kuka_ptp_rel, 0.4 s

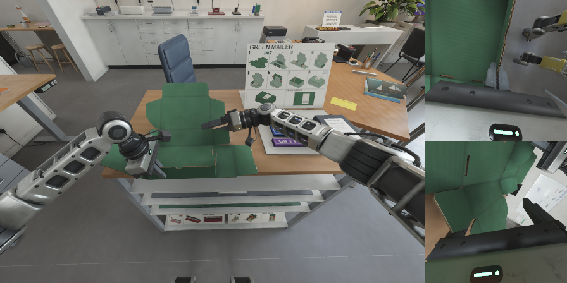R joints 60 24 -73 58 136 -54 146, 550 8 939, 4 93 -36, -59 31 75, 110. L joints 29 42 -36 116 64 -97 -39, 380 163 901, 1 -28 -96, -100 -3 0, 3. Torso joints 456. Base. Head 0 47. Camera 120 0 1329, 68 0 -73, 0 -100 0

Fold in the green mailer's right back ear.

R: PTP_REL {A1 -4.66, A2 4.99, A3 4.16, A4 9.76, A5 -4.34, A6 -0.79, A7 -29.92}
L: PTP_REL {A1 3.26, A2 -2.06, A3 -0.58, A4 -5.39, A5 0.12, A6 -0.36, A7 -2.62}
L: GRIP(0.0)
SET_torso({t1 -1.2})
